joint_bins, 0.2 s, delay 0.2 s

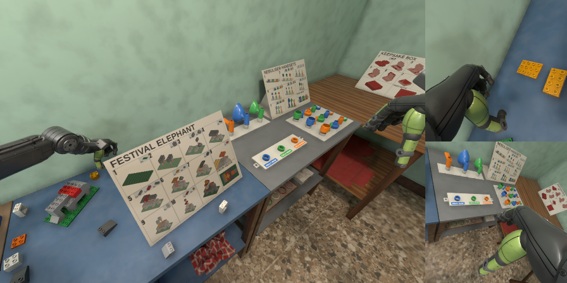R joints 91 67 -56 114 -102 96 -138, 452 -307 356, -1 0 -100, 100 1 -1, 96, tips 15 -12 123, 21 106 124, 4 106 125, -13 107 122, -28 104 102. L joints 79 78 -94 87 75 -40 21, 511 499 92, 0 0 -100, -100 -9 0, 37, tips 15 -11 113, 15 -83 114, 6 -44 74, -10 -40 66, -22 -39 60. Torso joints 403. Base. Camera 106 15 602, 75 13 -65, 17 -99 0

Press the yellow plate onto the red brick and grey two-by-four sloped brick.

128 128 128 128 128 128 128 255 128 128 128 128 128 128 128 128 128 128 128 128 128 128 128 125 118 131 113 165 127 73 99 128 128 128 128 128 128 128 128 128 128 128 128 128 128 128 128 128 128 128
